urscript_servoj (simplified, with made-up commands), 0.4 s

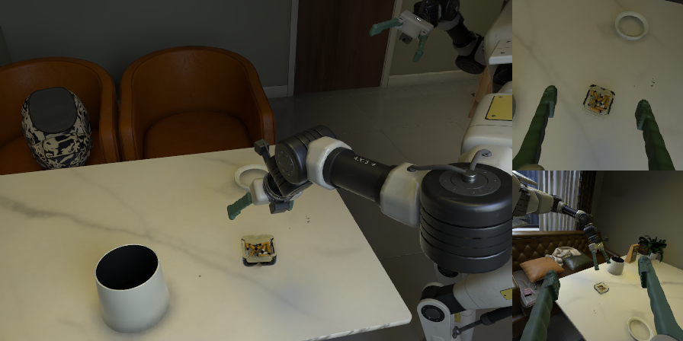R joints 64 44 -18 136 -50 16 -120, 421 -55 1209, 3 100 -7, 94 -1 34, 124. L joints 102 91 -85 118 -43 2 -106, 521 469 949, 49 -35 -80, -64 -77 -5, 124. Torso joints 430. Camera 97 1149 1608, 44 -69 -57, -84 -54 0
right: servoj([1.1201, 0.7593, -0.3123, 2.3816, -0.8806, 0.2724, -2.0899])
right: rq_move(0)
left: servoj([1.7871, 1.5959, -1.4764, 2.0570, -0.7565, 0.0338, -1.8466])
left: rq_move(0)
set_torso([0.430])

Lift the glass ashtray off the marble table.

right: servoj([1.1185, 0.7599, -0.3109, 2.3840, -0.8794, 0.2731, -2.0893])
left: servoj([1.7301, 1.3545, -1.4924, 1.8442, -0.8834, 0.0683, -2.0241])
